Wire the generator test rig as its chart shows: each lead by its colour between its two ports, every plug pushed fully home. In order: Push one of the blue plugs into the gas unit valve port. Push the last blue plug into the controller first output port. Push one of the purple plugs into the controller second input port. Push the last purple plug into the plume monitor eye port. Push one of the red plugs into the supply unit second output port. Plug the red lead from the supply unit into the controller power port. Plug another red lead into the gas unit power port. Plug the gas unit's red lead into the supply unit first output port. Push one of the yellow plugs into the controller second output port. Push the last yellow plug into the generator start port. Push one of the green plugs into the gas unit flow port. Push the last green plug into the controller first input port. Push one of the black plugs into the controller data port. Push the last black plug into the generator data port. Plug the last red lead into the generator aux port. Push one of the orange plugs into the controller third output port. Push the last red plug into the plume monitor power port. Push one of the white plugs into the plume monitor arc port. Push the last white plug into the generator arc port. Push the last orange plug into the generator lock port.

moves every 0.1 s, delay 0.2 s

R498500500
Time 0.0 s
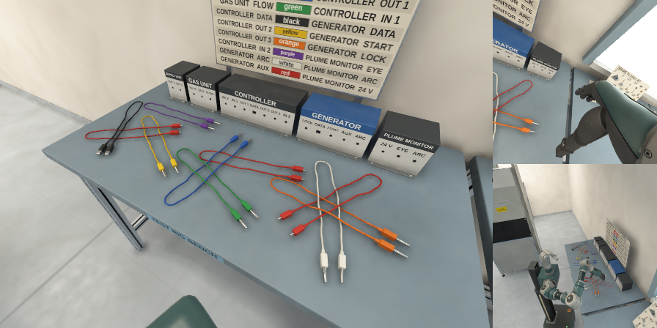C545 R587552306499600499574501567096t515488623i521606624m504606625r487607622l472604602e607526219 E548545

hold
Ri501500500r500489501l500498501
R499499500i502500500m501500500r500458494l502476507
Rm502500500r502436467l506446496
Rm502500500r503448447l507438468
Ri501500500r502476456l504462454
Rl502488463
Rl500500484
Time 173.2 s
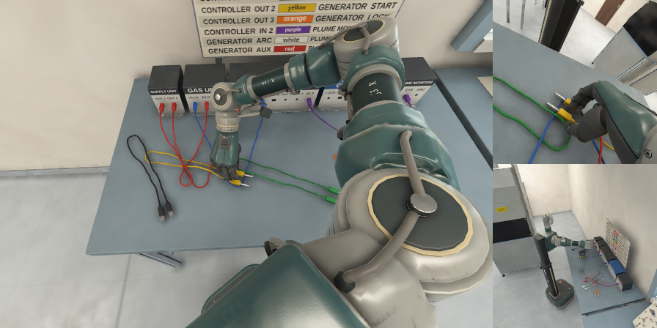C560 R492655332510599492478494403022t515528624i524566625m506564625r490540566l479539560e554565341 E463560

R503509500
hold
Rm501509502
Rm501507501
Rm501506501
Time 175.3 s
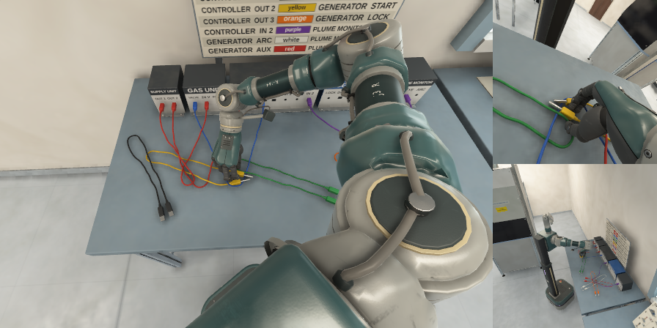C560 R493657332510599492471495404022t515528624i523563624m506566626r490540566l479539560e556566341 E463560

Ri501508502
Rt500501500i501506501m500500501
Rt500505500i500498501m500494500
R501502496i500497500m500493499
R501503497t500504500i500497501m500493499
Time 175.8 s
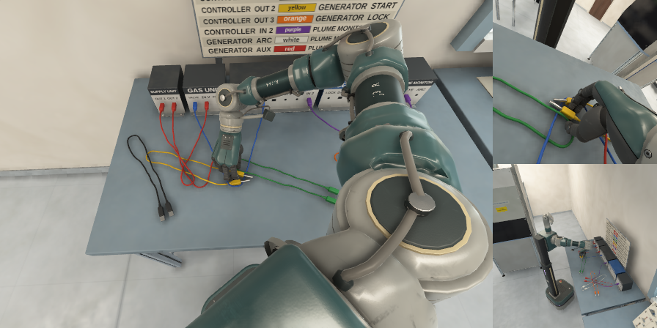C560 R493657332510599492471495404021t515528624i523564625m506566626r490540566l479539560e556566341 E463560

Rt500505500i501502500m500494499
Rt500505500m500495500
Rt500505499i500499500m500499500
Rt501511496i499494499m500495497r500500497l500500498
Rt501518494i499491498m500492496l501500497
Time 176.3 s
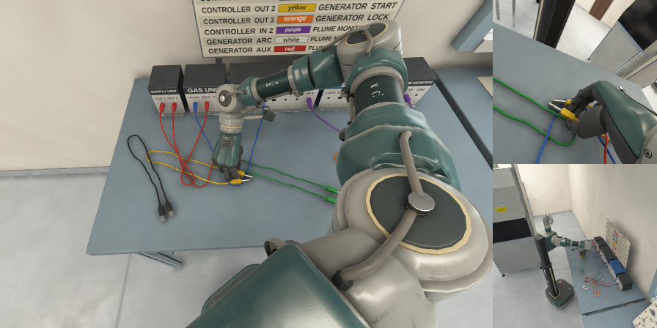C560 R493657332510599492471495404011t515532625i523560624m506557626r490540566l479539560e556566341 E463560

Rt502519493i499491497
Rr500500497l501501497
R501496497
R501489497r500500497l500500498
R504478499r500500497l500500498e509488499
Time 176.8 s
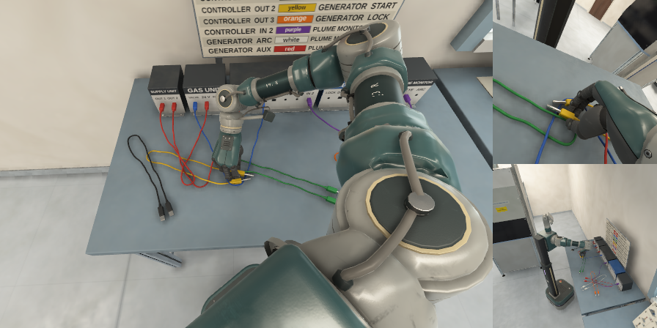C560 R493657332510599492471495404008t515534624i524557625m507556625r491540562l479540556e556566341 E463560

R509469503e513484498
R513471505m499492496r499501497l500501498
R514479505
R510488503
Rr500501498l500501498
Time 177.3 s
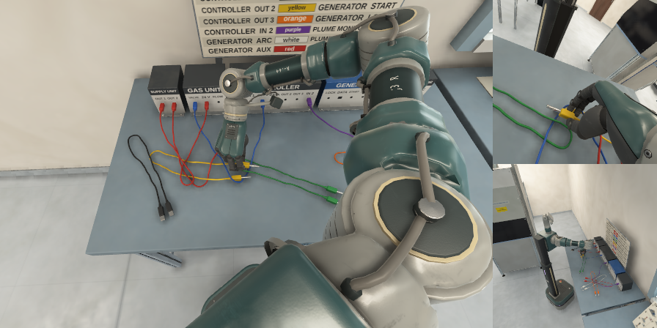C560 R497645334510599492471495404007t515534624i524558625m507556625r490541558l479540553e561560340 E463560

hold
hold
Rr500502499
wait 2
R501500499
hold
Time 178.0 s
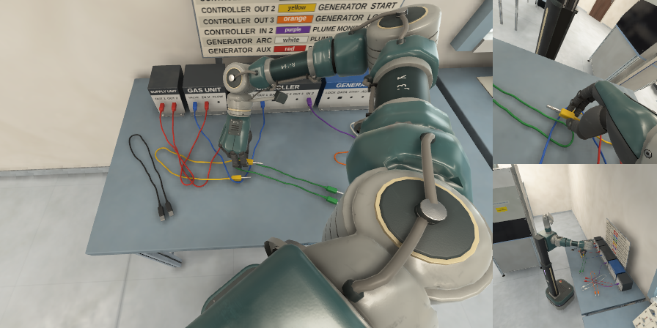C560 R499643335510599492472495404007t515534624i524558625m506556625r490543556l478541551e564559339 E463560

hold
hold
R499497499
R500493499
R501487500500498500500
R503484501500496500500
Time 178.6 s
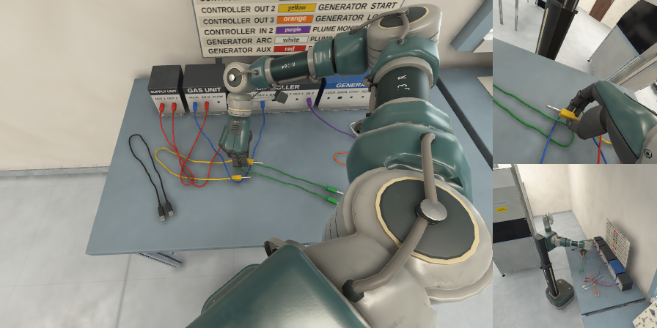C560 R499643335510599492472495404007t515534624i524558625m506556625r490543556l478541551e564559339 E463560

R506485505500490500500
R510489509500484500500
R514494514500477499500
R519498517500471499500
R521499519500468499500
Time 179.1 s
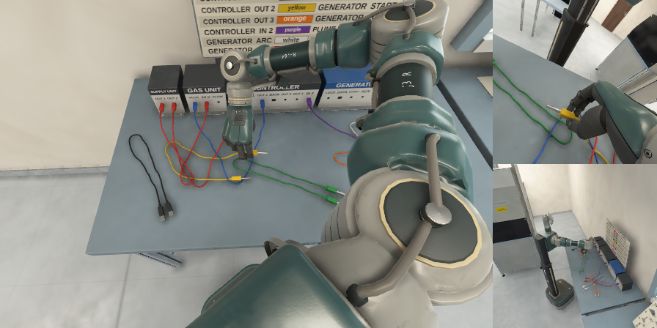C560 R503636339511599494490495401007t515534624i524558625m506556625r490543556l478541551e564557339 E463560

R522499520500467499500e489496504
R522499520500467499500e492494503
R522500520500467500500
R522500520501467500500
R522499520501467499500
